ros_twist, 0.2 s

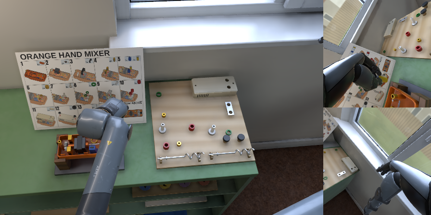R 421 -331 405, 0 0 -100, 100 0 0, 96, tips 17 -13 122, 29 106 123, 6 107 125, -18 107 121. L 594 297 162, 24 11 -97, -60 80 -5, 5, tips 17 -36 123, 24 -58 124, 6 -57 124, -14 -42 57. Camera 104 381 1011, 48 -24 -84, -41 -91 4

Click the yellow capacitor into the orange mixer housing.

right_twist: {linear: {x: 0.000, y: 0.000, z: 0.000}, angular: {x: 0.00, y: 0.00, z: 0.00}}
right_gripper: {position: 0.096}
right_thumb: {thumb_x: 0.000, thumb_y: 0.000, thumb_z: 0.000}
right_index: {index_x: 0.000, index_y: 0.000, index_z: 0.000}
right_middle: {middle_x: 0.000, middle_y: 0.000, middle_z: 0.000}
right_ring: {ring_x: 0.000, ring_y: 0.000, ring_z: 0.000}
left_twist: {linear: {x: -0.003, y: 0.198, z: -0.014}, angular: {x: 0.01, y: 0.05, z: -0.08}}
left_gripper: {position: 0.000}
left_thumb: {thumb_x: 0.000, thumb_y: 0.000, thumb_z: 0.000}
left_index: {index_x: 0.000, index_y: 0.000, index_z: 0.000}
left_middle: {middle_x: 0.000, middle_y: 0.000, middle_z: 0.000}
left_ring: {ring_x: 0.000, ring_y: 0.000, ring_z: 0.000}
